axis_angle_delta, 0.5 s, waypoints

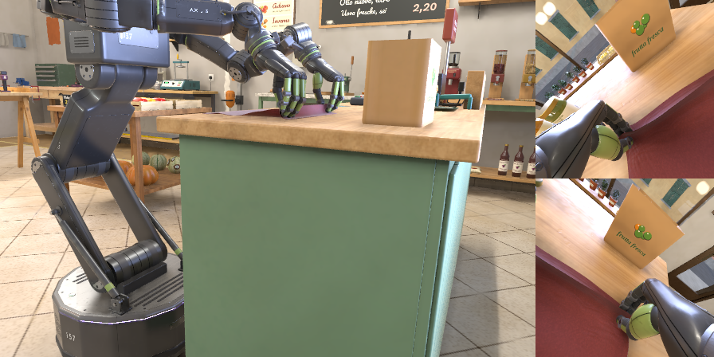R 675 -112 895, 0 1 -100, 100 0 0, 1, tips 15 39 123, 21 54 125, 4 54 125, -13 51 122, -28 53 110. L 680 121 896, 0 0 -100, -100 0 0, 0, tips 15 -39 124, 22 -54 126, 4 -53 125, -13 -50 122, -29 -52 110. Camera 1068 -929 948, -46 86 -23, 88 48 2

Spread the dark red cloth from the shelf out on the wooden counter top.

right position: 0.5 -0.1 -0.4; rotation: 0.95 -0.25 -0.19 0.1; gripper: 7.0; thumb: 0.0 -3.1 0.1; index: 0.0 4.1 -0.2; middle: 0.1 3.9 -0.1; ring: 0.0 3.4 -0.1; little: 0.1 3.5 -0.1
left position: 0.5 0.0 -0.5; rotation: 1.00 0.06 0.00 0.1; gripper: 7.5; thumb: 0.0 3.8 -0.1; index: -0.1 -4.1 -0.3; middle: 0.0 -3.9 -0.1; ring: 0.0 -3.5 -0.1; little: 0.1 -3.6 -0.1
